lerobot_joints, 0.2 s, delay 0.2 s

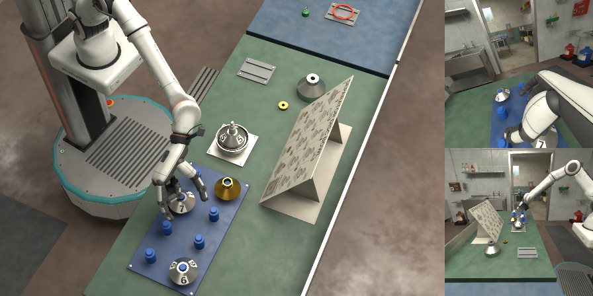R joints 17 35 94 112 -48 5, 743 -372 117, 66 -27 -70, -38 -92 0, 67, tips 21 6 177, 21 127 178, 9 62 105, -14 57 93, -30 55 84. Torso joints 521. Base. Camera 1324 -981 1671, -32 45 -83, 83 55 -2
{"j1.pos": 17.5, "j2.pos": 35.1, "j3.pos": 94.4, "j4.pos": 111.8, "j5.pos": -47.9, "j6.pos": 4.8, "grip.pos": 49, "thumb_x.pos": 21.4, "thumb_y.pos": 5.9, "thumb_z.pos": 176.5, "index_x.pos": 21.1, "index_y.pos": 126.5, "index_z.pos": 177.9, "middle_x.pos": 9.2, "middle_y.pos": 62.2, "middle_z.pos": 105.0, "ring_x.pos": -13.7, "ring_y.pos": 57.3, "ring_z.pos": 93.4, "little_x.pos": -30.3, "little_y.pos": 55.2, "little_z.pos": 84.1, "t1.pos": 520.7, "forward.pos": 0.0, "left.pos": 0.0, "turn_left.pos": 0.0}

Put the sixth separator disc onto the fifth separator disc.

{"j1.pos": 22.6, "j2.pos": 48.7, "j3.pos": 72.3, "j4.pos": 123.1, "j5.pos": -52.2, "j6.pos": -6.7, "grip.pos": 49, "thumb_x.pos": 21.6, "thumb_y.pos": 6.0, "thumb_z.pos": 176.5, "index_x.pos": 21.2, "index_y.pos": 126.2, "index_z.pos": 177.9, "middle_x.pos": 9.2, "middle_y.pos": 62.2, "middle_z.pos": 104.5, "ring_x.pos": -13.7, "ring_y.pos": 57.3, "ring_z.pos": 93.4, "little_x.pos": -29.8, "little_y.pos": 54.7, "little_z.pos": 83.6, "t1.pos": 520.7, "forward.pos": 0.0, "left.pos": 0.0, "turn_left.pos": 0.0}
